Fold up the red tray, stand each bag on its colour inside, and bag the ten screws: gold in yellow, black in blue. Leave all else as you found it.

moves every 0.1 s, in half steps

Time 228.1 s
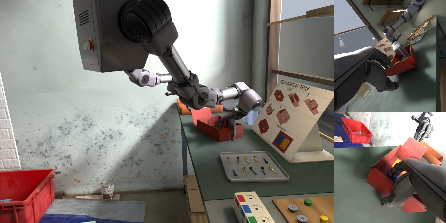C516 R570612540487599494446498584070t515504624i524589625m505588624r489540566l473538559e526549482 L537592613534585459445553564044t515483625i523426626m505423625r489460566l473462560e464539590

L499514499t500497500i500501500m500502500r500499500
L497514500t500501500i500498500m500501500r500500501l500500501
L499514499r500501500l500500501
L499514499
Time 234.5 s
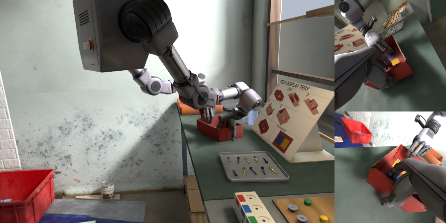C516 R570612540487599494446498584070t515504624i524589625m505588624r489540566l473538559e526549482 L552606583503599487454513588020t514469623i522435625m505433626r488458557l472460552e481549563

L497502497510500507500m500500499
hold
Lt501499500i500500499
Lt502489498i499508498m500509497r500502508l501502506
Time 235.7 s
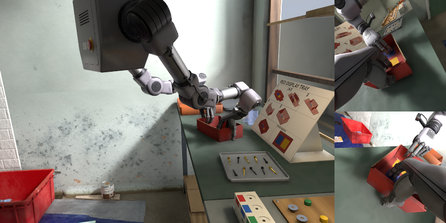C516 R570612540487599494446498584069t515504624i524589625m505588624r489540566l473538559e526549482 L552606583501599489454510588013t514465623i522439624m505437625r488458557l472461552e481549562

hold
L497502500499500499500
L496500501493500496500
L496500501486500492500
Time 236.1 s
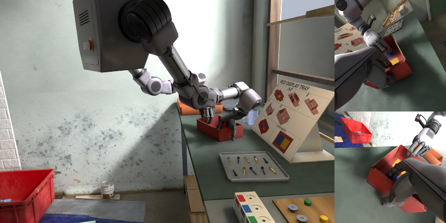C516 R570612540487599494446498584069t515504624i524589625m505588624r489540566l473538559e526549482 L551606583503599487454513588011t514465623i522440624m505438624r488457556l472460551e481549563

L496498501483498492500
L496498501482498490500
L497496500482500490500t506466482i499515495m500514494
L497494500482500490500
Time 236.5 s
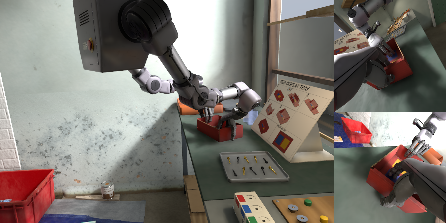C516 R570612540487599494446498584069t515504624i524589625m505587624r489540566l473538559e526549482 L551606584509596475454526585004t513462622i521444623m505442623r488457556l472460551e480547567

L497494500482500490500
L499494499483500492500
L500494497
L500494497
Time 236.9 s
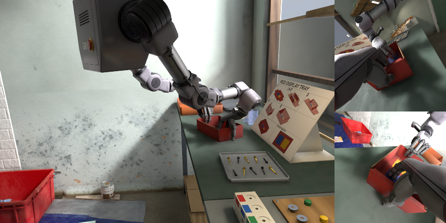C516 R570612540487599494446498584069t515504624i524589625m505587624r489540566l473538559e526549482 L551606584513593466456536582004t513461622i521443625m505442625r488457556l472460551e480545571

Rm500513504 L500494497499500499500
Li499516493m500515492
L500496497500500500500t506471485i499513494m500512493
L500504494506500503500t506476489i499510495m500510495
L499510493509502506500t505480492i499508496m500507496
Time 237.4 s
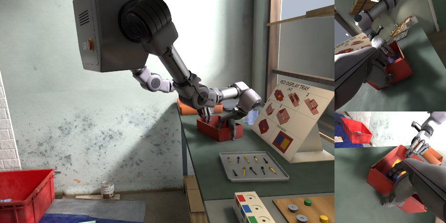C516 R570612540487599494446498584069t515504624i524589625m505587624r489540566l473538559e526549482 L551606584512594468455534583004t514461622i521443624m505442625r488457556l472460551e480545571

Rm500513504 L496516493510502507500t504483494i500507498m500506497
L494524492510502510500t504485495i500507498m500506497
L491530489511502511500t503488496
Rm500514504 L490532487510500510500t503490496i499507497
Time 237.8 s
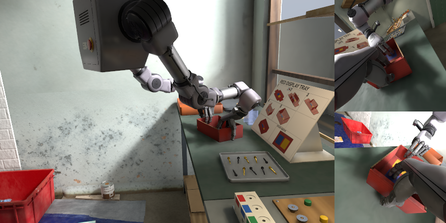C516 R570612541487599494446498584069t515504624i524589625m505586624r489540566l473538559e526548482 L551607584508597476455525586004t514459622i522441625m505440625r488458555l472460551e481546568

Rm500515504 L490532487506500508500t502491497
hold
Rm500515504 Lt502492498m500507497
Li499507498
Rm500516503 Li500506498
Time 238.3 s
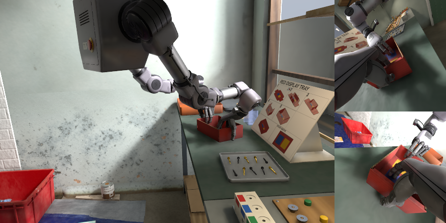C516 R570612540487599494446498584069t515504624i524589625m505587624r489540566l473538559e526549482 L551607584508597478455523586005t515460622i521441625m505440625r488458554l472460551e480547567

L490526490t501496499i500503499m500503499r500500501
L491518494500500506500t500500499i500499500m500500501r500500501
Rm500516504 L493510499499500504500m500499500r500500501
L496500501500500503500t500501500i500499500r500500501
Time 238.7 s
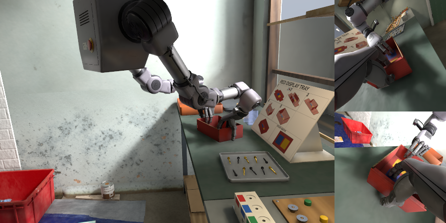C516 R570612540487599494446498584070t515504624i524589625m505589624r489540566l473538559e527549482 L551607584508597477455524586008t514462622i522440625m505438625r488458555l472460551e480547567

R493508496490502499500 L496484504500500503500i500499500m500499499r500499500
R494476497496500499500m500514504 L497464503t500501500i500499500m500498500r500500499
R496446499501502501500 L497448503t500505500i500495500m500495500r500501501l500500501
R507418493507508504500m500496499 L497442503501500501500t500509501i501494500m500495500r500501505l500501504
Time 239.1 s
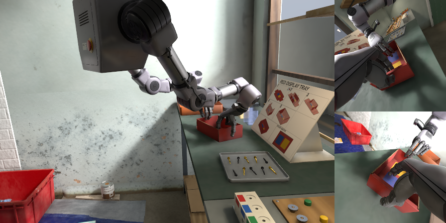C516 R569605540486599496447496585076t515504624i524589625m505602628r489540566l473538559e525550482 L550599585507597478455523586015t514465622i522436625m505435625r488458555l472460552e479548567

R520414472510510507500m500489498 L500440503504502501500t500509502r500501507l501502505
R527420453511508508500m500489498 L499440507510506501500m500498500r500501507l501502506
R528428440511504508500 L497438511516508504500t501503501i500499500r500501505
R529430433511502508500 L496434516520510506500r500501504
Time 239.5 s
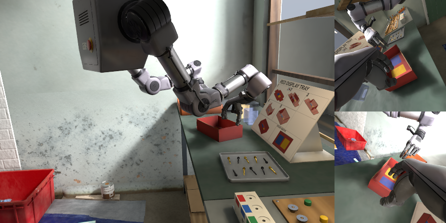C516 R574588531482598505452486587070t515504624i524589625m505590626r489540566l473538559e527553474 L550586587505599486458514590026t515473624i522433625m505432625r489460563l473462558e479548566

R524450448509500506500 L497450511516510504500t500501500l500500501
R511478472504500504500 L499478504r500500502l500500501
Lt500501500
R497502500
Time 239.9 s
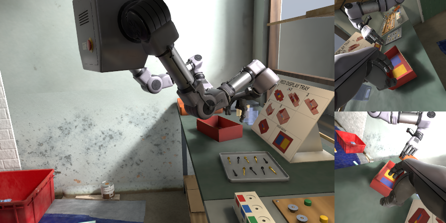C516 R576583525479597508452483586070t515504624i524589625m505590626r489540566l473538559e531555467 L549581588503600491461509592026t515474624i522433625m505432625r489460566l473462559e481547566

hold
hold
hold
R504502501 L503504500
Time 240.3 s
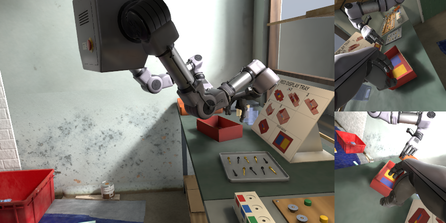C516 R577583525479597508452483586070t515504624i524589625m505590626r489540566l473538559e531555467 L549581588503600491461509592027t515474624i522433625m505432625r489460566l473462559e481547566

R507502501 L504504499
R506500500
hold
hold
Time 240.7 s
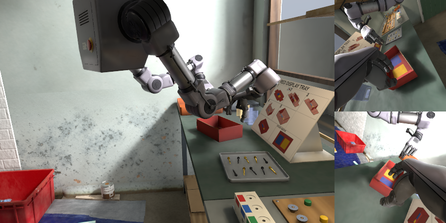C516 R578583525479597508452483586070t515504624i524589625m505590626r489540566l473538559e532554467 L550582588503600491461509592027t515474624i522433625m505432625r489460566l473462559e482547566

hold
B500500497
B502498488
B505496474
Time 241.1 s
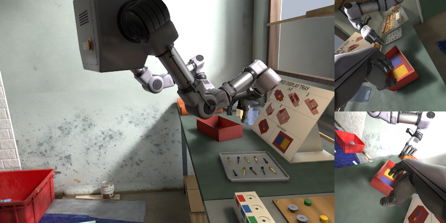C516 R579583523479597508454483587070t515504624i524589625m505590626r489540566l473538559e532554466 L553582586503600491463509593027t515474624i522433625m505432625r489460566l473462559e483547565

B507493459
L506500497501500499500 B509491445
B510490435
L500502497 B511489427
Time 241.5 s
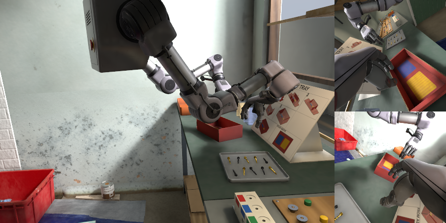C516 R590583500481597512469483594070t515504624i524589625m505590626r489540566l473538559e534554454 L574582567502600491479509597027t515474624i522433625m505432625r489460566l473462559e500547559

B512488424
B512487425
B511488427
B510489433
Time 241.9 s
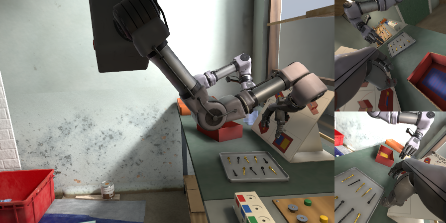C516 R597583473484597515487483598070t515504624i524589625m505590626r489540566l473538559e533554435 L595582541500600491498509600027t515474624i522433625m505432625r489460566l473462559e523547545

B509491441
B508493453
B505495468
B503497483
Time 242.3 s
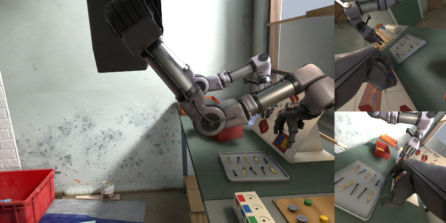C516 R599583450486597517502483598070t515504624i524589625m505590626r489540566l473538559e530554423 L607582518499600491513509599027t515474624i522433625m505432625r489460566l473462559e536547534

hold
hold
hold
hold
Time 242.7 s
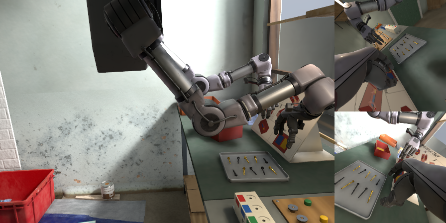C516 R599583450486597517502483598070t515504624i524589625m505590626r489540566l473538559e530554423 L607582518499600491513509599027t515474624i522433625m505432625r489460566l473462559e536547533

hold
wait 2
Li500499500
Lt500505502i501493502m500497501r500501502
Lt500517503i502483503m500487503r501502515l501502507
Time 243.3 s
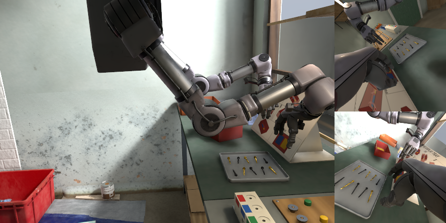C516 R599583450486597517502483598070t515504624i524589625m505590626r489540566l473538559e530554423 L607582518499600491513509599029t515475624i523430626m505431625r489460566l473462559e536547533

Lt500529501i503472501m500477503r500489540l500498529
Lt500531497i503473498m500472500r497450552l495472547
Li502481497m500478498r495435537l488440536
Lt500511497i501490497m500484497r496448513l488440512
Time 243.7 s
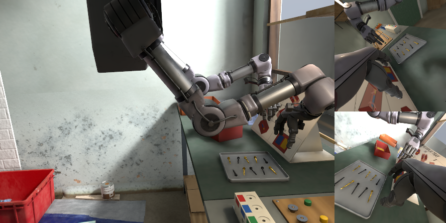C516 R599583450486597517502483598070t515504624i524589625m505590626r489540566l473538559e530554423 L607582518499600491513509599093t515508624i526398626m505402627r486418623l468435609e536547533

Lm500492498r498480499
Lr499492498l497488495
Ll499496498
Rt500499500i500501500m500499500 Lr500497500
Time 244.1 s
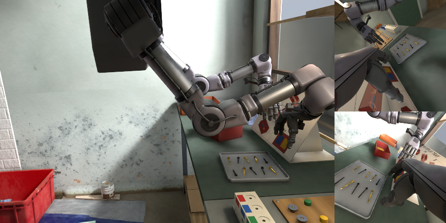C516 R599583450486597517502483598070t515504624i524589625m505590626r489540566l473538559e530554423 L607582518499600491513509599096t515512623i526394624m505394625r484394622l460399604e536547533

Rt500496501i500505501m500487497
Rt500490500i501510501m500466481
Rt500487499i501512500m500460463
Rt501488498i501509498m500470459
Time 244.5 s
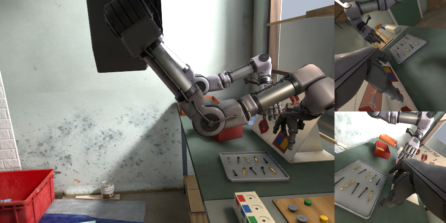C516 R599583450486597517502483598068t515495624i525600626m505556605r489540566l473538559e530554423 L607582518499600491513509599096t515512623i526394624m505394625r484394622l460398603e536547533

Rm500488473
hold
Rt500499500m500499494
Rm500500495
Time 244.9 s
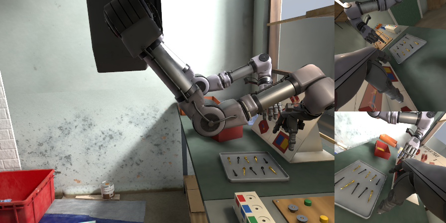C516 R599583450486597517502483598070t515487623i525600626m505544578r489540566l473538559e530554423 L607582518499600491513509599096t515512623i526394624m505394625r484394622l460398603e536547533

hold
hold
hold
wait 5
R496498487499516501500t500501500i500502499 L493500535497484500500t500494501i500505501m500501500r500501500l500501500
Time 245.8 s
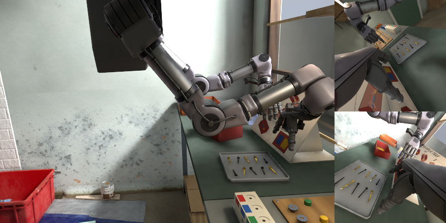C516 R599583450486597517503483598069t515488623i525600626m505544574r489540566l473538559e530554423 L607582518499600491512509599096t515512623i526394624m505394625r484394622l460398603e536547533

R493496473496530501500t500504501i500498499 L486502568494470500500t500491501i499510501m500505500r500505500l501503502
R487496468496538501500t500507501i500496499 L479506589494462500500t500491501i499509501m500508500r501508500l501505503
R487496468496538501500t499510501i499492499 L481506588494462500500t500493500i499507500m500510500r501509500l502507504
R491494463494540500500t499511500i499491498 L484504585493462501500t500496500m500505500r500504500l501507503
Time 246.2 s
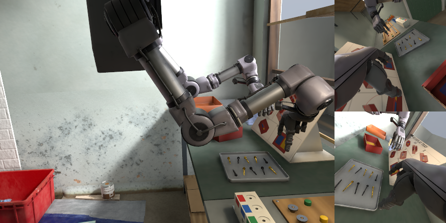C516 R597582443490598517530486594056t515497624i525593625m505544574r489540566l473538559e522559418 L604582536502599487485513598081t515501624i525406625m505403625r485403622l462405607e527552549

R493496465493538501500t500510497i499490494 L484504585493462501500i500502500m500501500r500504500l501503501
R491496469494538503500t500510492i499490490 L484504582494464500500m500503500r500503500l500501501
R490496468496538501500t500510488i499491487 L485504581494464500500
R491496466496538501500t500510487i499491490 L489504576494464500500
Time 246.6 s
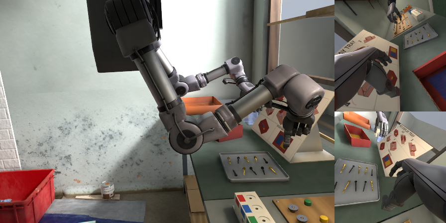C516 R596581436494598516555490583035t515511614i524578613m505544574r489540566l473538559e514563414 L601583552505599484460517590079t515500624i525407625m505406625r485406622l462408608e515552566

R491496466496538501500t500510492i499491495 L493506572494464500500
R491494466494538503500t500510496i499491498 L499504569493462501500
R490496468493536501500t500510499i499490500 L502504566493462501500
R491496466493538501500t500510500i499490500 L507504564494462500500
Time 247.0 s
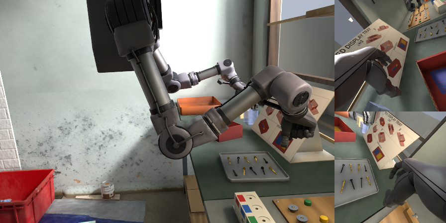C516 R594580429496599514575494565016t515524609i523566610m505544574r489540566l473538559e507566413 L601584567509598481437521575078t515500624i525407625m505407625r485406622l463409608e506548578

R491496466494540500500t500509500i499495500 L510504561494462500500
R491494466496538501500i499496500 L515504554496462501500
R491494469496538501500t501495499i500497499 L519504549496462501500
R491496466493538501500t501503497i499489495m500500498r500500498l500500499 L526506545494462500500
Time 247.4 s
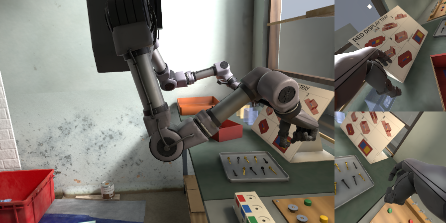C516 R592579422499599512591496542009t516528608i522560609m505544574r489540566l473538559e501567413 L604584578513597480419522554078t515500624i525407625m505407625r485406622l463409608e502546583

R491496469493536501500t500498500i500499500m500500501r500500501l500499500 L526506542494462500500
R491494469494538503500t499502501i500503502m500500501r500500501 L529504539496462499500
R493494468494538503500t499500501i500505502l500500501 L531504537494462500500
R491496466493538501500t500503500 L533504535494462500500
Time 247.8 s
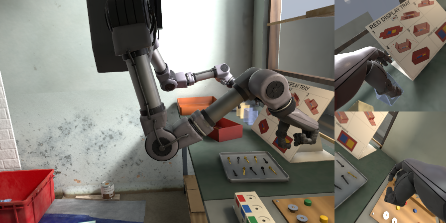C516 R590578415500600508599499516007t515530608i522560609m505544574r489540566l473537559e497568417 L611585586519596480407524529078t515500624i525407625m505407625r485406622l463409608e502546582

R491496466493538501500i500501500 L534502537496462501500
R491496469496538501500 L531502537496462501500
R494494469496536501500 L531502534497464500500
R497496480496522501500 L520502520499478499500
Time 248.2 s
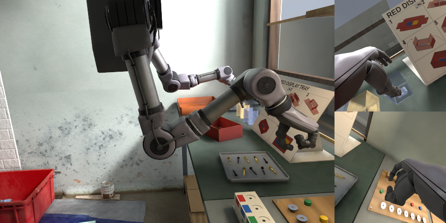C516 R589577409501600505600500492005t515532608i522561609m505544574r489540566l473538560e495568420 L617586593523596481403524506078t515500624i525407625m505407625r485406622l463409608e505548579

hold
L501500501500498500500
hold
R499500499
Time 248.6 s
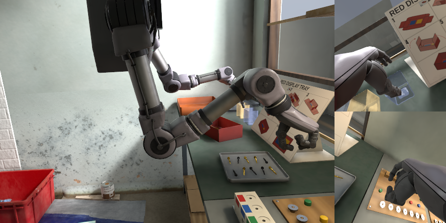C516 R589577408500600504599500489005t515532608i522561609m505544574r489540566l473538560e496568421 L618586594524595482403524502078t515500624i525407625m505407625r485406622l463409608e506548578

hold
hold
R499500501 L497500500
hold
R499500501 L499500501
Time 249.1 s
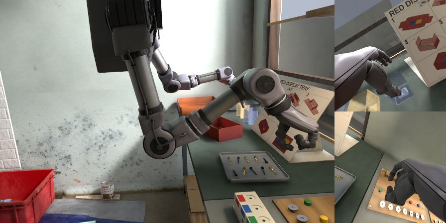C516 R588577408500600504599500489005t515532608i522561609m505544574r489540566l473538560e495568421 L617586594524595482403524502078t515500624i525407625m505407625r485406622l463409608e506548578

hold
hold
R496498487497516500500 L499520501
R493496473496532501500 L497542500t500498500i500502500m500502500r500501500l500499500
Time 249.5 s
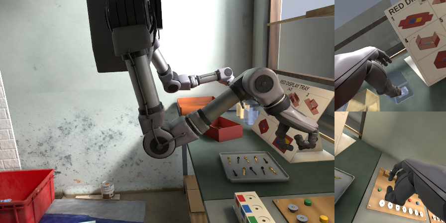C516 R588577406501600503598500482005t515532608i522561609m505544574r489540566l473538560e495568421 L617588594524595482403524502078t515500624i525407625m505407625r485406622l463409608e506548578

R491496466496538501500 L496552499r500502500
R493496468496536501500 L497548497t500497500i500503500r500501500l501502501
R496496482496524501500 L500542500t500494500i500505500m500504500r500504500l501503501
L501536501t500496500i500503500m500501500r501506500l501504501
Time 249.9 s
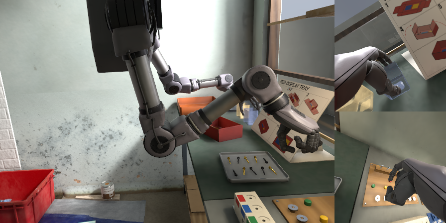C516 R586576401500600500592500461005t515532608i522561609m505544574r489540566l473538560e496568423 L617598594524595482403524502069t515495624i524412625m505410625r485409622l463411609e507550575

L501520501t500491500i500505500m500503500
L499508499t500499500i500501500m500502500r500501500
Lm500503500r500501500
Lt500498500i500503500r500501500l500502500
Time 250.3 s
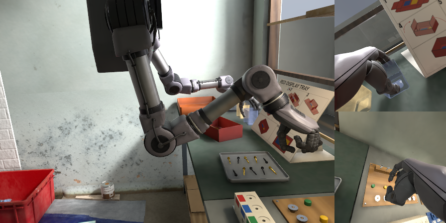C516 R586576401500600500592500461005t515532608i522561609m505544574r489540566l473538560e496568424 L617600594524595482403524502064t515493624i524413625m505413625r486413622l464413609e508550574

Lt500495500i499506500m500504500r500505500l501505500
Lt500494500m500505500
Lt500495500i500505500m500505500r500505500l501504500
Lm500505500r500504500l501503500
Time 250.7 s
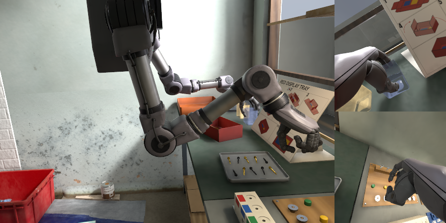C516 R587576401500600500592500462005t515532608i522561609m505544574r489540566l473538560e496568424 L617600594524595482403524502052t515486624i523420625m505418625r486418622l465419609e508550574

Lm500501500r501506500l501505500
Lt500493500i500504500m500501500r501506500l501505500
Lm500501500l501504500
L500498500t500494500i500504500m500502500r500503500l501503500
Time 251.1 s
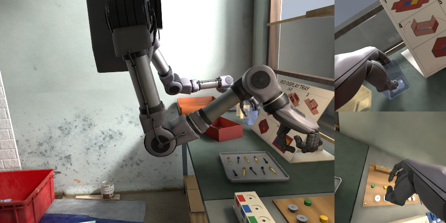C516 R587576401500600500592500462005t515532608i522561609m505544574r489540566l473538560e496568424 L617600594524595482403524502043t515480624i523424625m505420625r487425622l466425609e508550574

L500486500i500503500m500503500r500504500l501503500
L500472500m500503500r500504500l501503500
L500450503i500502500r500504500l501503500
L501430501m500502500l501503500
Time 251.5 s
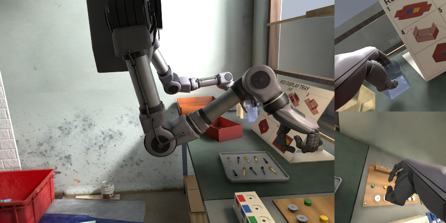C516 R586576401500600500592500462005t515532608i522561609m505544574r489540566l473538560e496568424 L617592594524595482403524502039t515479624i523427625m505423625r487429622l467428609e506550576

L500416500r500502500
L497414497
L486428486500496500500i500501500m500501500r500501500l500501500
L470444471500492500500r500501500l500501500
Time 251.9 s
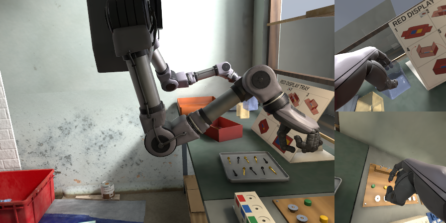C516 R587576401500600500592500462005t515532608i522561609m505544574r489540566l473538560e496568424 L615576592524596483403525500037t515478624i523427625m505425625r487431622l467430609e503547581

L447470451499488501500
L433490437499484501500r500501500l500501500
R499500499 L425500428500482500500
L422500423499482499500
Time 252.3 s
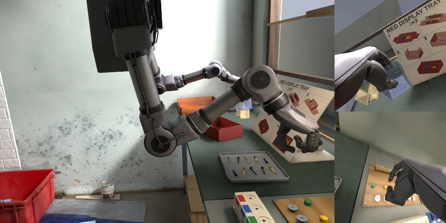C516 R587576401500600500592500462005t515532608i522561609m505544574r489540566l473538560e496568424 L603573581525596486403524491037t515478624i523428625m505425625r487432622l467431609e487550581

L422502423499482499500l500501500
L423502424499482501500
L425502426499482501500m500501500
L425500426499482501500
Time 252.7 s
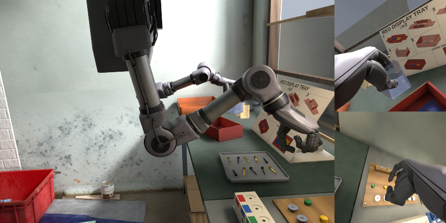C516 R587576401500600500592500462005t515532608i522561609m505544574r489540566l473538560e496568424 L585573564528595489406525476037t515478624i523428625m505425625r487432622l467431610e473558570

L422502423499480501500
L425504426499482501500
L437516435500484503500
L454524455501490501500
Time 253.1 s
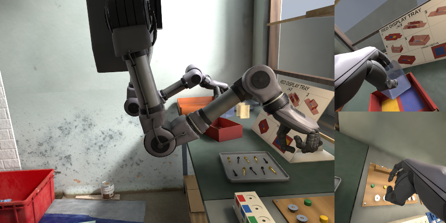C516 R586576401500600500592500462005t515532608i522561609m505544574r489540566l473538560e496568424 L571575550529595493410524464036t515478624i523428625m505426625r487432622l467431610e462567539

L474520475501494501500
hold
L501502499
hold
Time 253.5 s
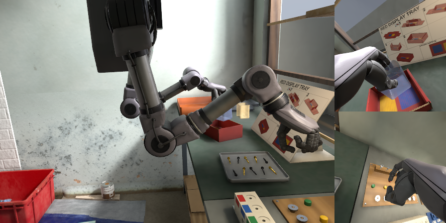C516 R587576401500600500592500462005t515532608i522561609m505544574r489540566l473538560e496568424 L569577548529596494410525463036t515478624i523428625m505426625r487432622l467431610e459567528

hold
L500502500
hold
R501500501
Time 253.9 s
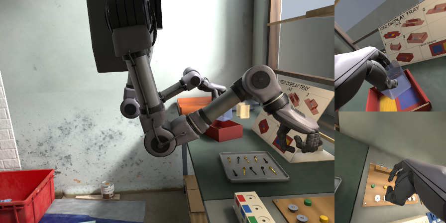C516 R587576401500600500592500462005t515532608i522561609m505544574r489540566l473538560e496568424 L569577548529596493410524463036t515478624i523428625m505426625r487432622l467431610e459567528

hold
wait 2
L500538500500504500500
L501576499500508500500
L499590499500510500500
